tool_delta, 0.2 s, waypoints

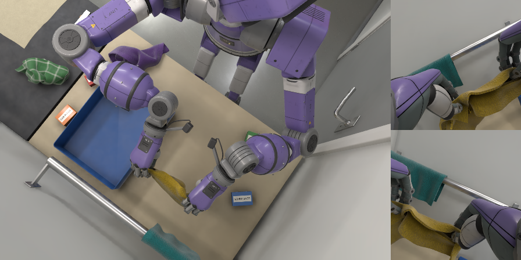R -135 1008 28, -3 90 -42, -55 -37 -75, 0, tips 13 45 122, 19 59 126, 3 58 126, -12 51 122. L -19 1009 -54, -37 90 -22, 54 40 74, 5, tips 17 -41 123, 20 -62 126, 4 -59 126, -13 -54 121. Base. Camera 1302, 0 99 15, 100 0 0

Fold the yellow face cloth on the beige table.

R500500500t505522489i501480492m501490495r500500500 L500500500500500500495t503474488i500520492m500511495r500500500 B500500500
